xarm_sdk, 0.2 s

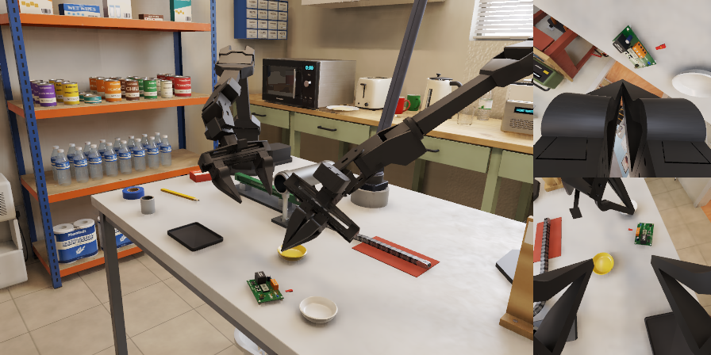R 432 23 979, 7 72 -69, 98 -16 -7, 66. L 471 156 932, 74 -18 -64, -19 87 -46, 0. Camera 915 603 1256, -63 -71 -31, -75 66 2
right.set_servo_cartesian([432.5, 22.8, 978.7, -174.2, -45.7, 76.6])
right.set_gripper_position(850)
left.set_servo_cartesian([471.0, 156.0, 932.0, -144.4, 37.6, -143.8])
left.set_gripper_position(0)

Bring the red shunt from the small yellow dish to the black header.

right.set_servo_cartesian([432.6, 22.7, 978.6, -174.3, -45.6, 76.6])
left.set_servo_cartesian([470.9, 157.4, 931.6, -145.3, 38.1, -144.6])
